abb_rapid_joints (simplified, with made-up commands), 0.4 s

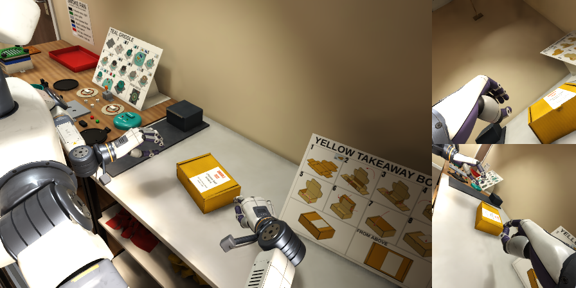R joints 23 67 -31 110 111 -45 -52, 487 -227 925, 17 36 -92, 40 83 40, 0, tips 33 78 94, 29 110 122, 5 40 64, -10 38 59, -22 38 55. L joints 33 54 -91 142 -62 -84 90, 423 138 958, 85 -4 -53, -52 8 -85, 14, tips 15 -32 124, 21 -62 125, 4 -61 125, -13 -62 122, -28 -64 110. Torso joints 683. Base. Camera 72 -609 1575, 50 64 -59, 81 -58 6
T_ROB_R: MoveAbsJ [22.8,67.0,-30.6,110.2,111.2,-45.3,-51.8], v10, fine, tool0;
T_ROB_R: g_MoveTo 0.0;
T_ROB_R: Set_thumb [33.2,78.1,94.1];
T_ROB_R: Set_index [28.6,109.7,121.7];
T_ROB_R: Set_middle [5.0,39.8,64.0];
T_ROB_R: Set_ring [-9.8,37.7,59.0];
T_ROB_R: Set_little [-22.0,37.6,54.5];
T_ROB_L: MoveAbsJ [33.3,54.2,-90.6,141.5,-62.4,-84.2,90.1], v10, fine, tool0;
T_ROB_L: g_MoveTo 14.4;
T_ROB_L: Set_thumb [14.8,-32.1,124.3];
T_ROB_L: Set_index [20.8,-61.6,125.1];
T_ROB_L: Set_middle [4.4,-61.3,124.8];
T_ROB_L: Set_ring [-12.5,-61.6,121.6];
T_ROB_L: Set_little [-27.8,-64.0,109.5];
Set_torso [683.3];
Set_base [0.0,0.0,0.0];

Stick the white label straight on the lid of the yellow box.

T_ROB_R: MoveAbsJ [39.5,51.5,-44.2,103.6,91.1,-50.4,-35.6], v300, fine, tool0;
T_ROB_R: g_MoveTo 0.4;
T_ROB_R: Set_index [29.3,109.1,121.3];
T_ROB_R: Set_middle [4.9,39.8,64.0];
T_ROB_R: Set_ring [-9.9,37.8,58.9];
T_ROB_R: Set_little [-21.5,37.4,54.9];
T_ROB_L: MoveAbsJ [33.3,54.1,-90.5,141.7,-62.3,-84.3,89.9], v10, fine, tool0;
T_ROB_L: g_MoveTo 14.2;
T_ROB_L: Set_thumb [14.8,-32.2,123.9];
T_ROB_L: Set_index [20.8,-61.5,125.0];
T_ROB_L: Set_middle [4.4,-61.2,124.8];
T_ROB_L: Set_ring [-12.5,-61.4,121.7];
Set_base [-0.1,-0.1,0.0];
